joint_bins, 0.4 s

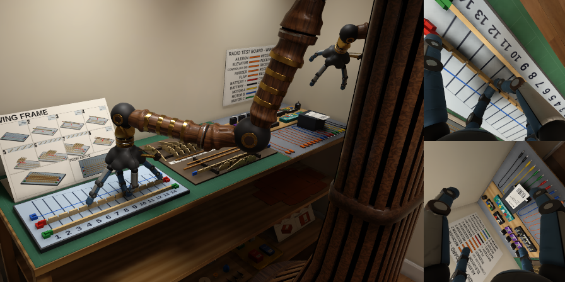R joints 105 81 -119 135 21 -70 -42, 485 -593 1092, 49 -41 -77, 12 90 -41, 195, tips 0 -110 179, 109 0 179, 0 109 179, -109 0 179. L joints 51 10 -18 87 4 -95 -33, 514 548 797, 1 0 -100, -100 0 -1, 3, tips 0 11 179, 137 0 165, 0 -12 179, -137 0 164. Torso joints 535. Base. Camera -478 1077 1483, 67 -62 -40, -66 -75 5

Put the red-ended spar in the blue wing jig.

128 128 128 128 128 128 128 255 128 128 128 128 128 128 128 128 128 128 128 128 128 128 128 128 128 128 128 13 128 132 128 128 128 129 128 124 128 129 128 128 128 128 128 128
